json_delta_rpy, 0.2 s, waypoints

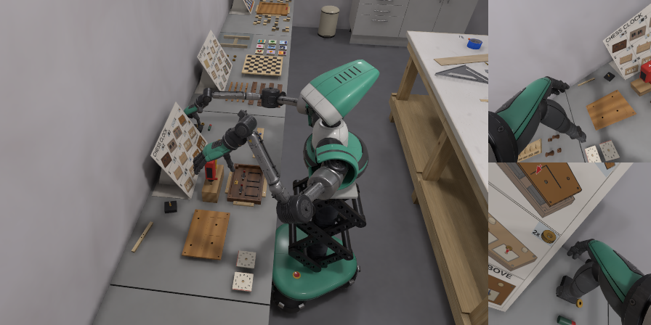R 729 -344 946, 0 -2 -100, 100 -5 0, 72, tips 15 3 125, 24 90 125, 6 91 125, -10 40 66, -21 39 59. L 472 366 1308, 0 1 -100, -100 0 0, 96, tips 15 12 123, 21 -106 124, 4 -106 125, -13 -107 122, -28 -104 102. Base. Camera 305 1241 2155, 6 -73 -68, -100 -8 1

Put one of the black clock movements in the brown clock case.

{"right": {"position": {"x": -4.2, "y": -10.4, "z": 0.0}, "rotation": {"roll": 0.4, "pitch": -0.4, "yaw": 0.0}, "thumb": {"thumb_x": 0.3, "thumb_y": 0.0, "thumb_z": 0.2}, "index": {"index_x": 0.1, "index_y": -0.1, "index_z": 0.0}, "middle": {"middle_x": 0.0, "middle_y": 0.1, "middle_z": 0.0}, "ring": {"ring_x": -0.1, "ring_y": 0.1, "ring_z": -1.5}, "little": {"little_x": 0.2, "little_y": 0.0, "little_z": 0.0}}, "left": {"position": {"x": -0.4, "y": 0.1, "z": 0.3}, "rotation": {"roll": -0.4, "pitch": 0.0, "yaw": 0.0}}, "base": {"forward": -0.1, "left": 0.2, "turn_left": 0.0}}
